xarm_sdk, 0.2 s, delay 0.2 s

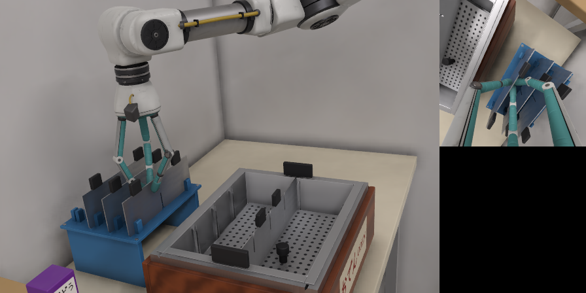R 642 -267 929, 0 0 -100, 90 -43 0, 4, tips 0 -8 200, 7 5 200, -7 5 200. Base. Camera 456 583 1325, 5 -93 -36, -100 -2 -9
arm.set_servo_cartesian([641.6, -267.2, 928.7, 179.9, 0.2, 64.4])
arm.set_gripper_position(19)
arm.move_thumb(0.0, -7.6, 200.3)
arm.move_index(7.3, 5.0, 199.8)
arm.move_middle(-7.0, 4.8, 200.4)
base.move(0.0, 0.0, 0.0)

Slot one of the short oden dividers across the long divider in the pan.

arm.set_servo_cartesian([641.5, -267.1, 928.7, 179.9, 0.2, 64.4])
arm.set_gripper_position(176)
arm.move_thumb(0.0, 22.3, 185.1)
arm.move_index(-27.2, -15.9, 179.7)
arm.move_middle(28.0, -17.0, 179.2)
base.move(0.0, 0.2, 0.0)
